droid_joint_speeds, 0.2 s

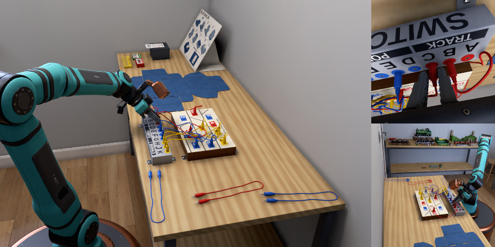R joints -44 -18 132 -44 50 80, 476 234 864, 63 -13 -76, 20 98 0, 18. Camera 20 -981 1604, 37 78 -51, 90 -43 1

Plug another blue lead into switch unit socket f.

[-0.06, -0.05, -0.02, 0.03, 0.09, -0.01, 0.84]
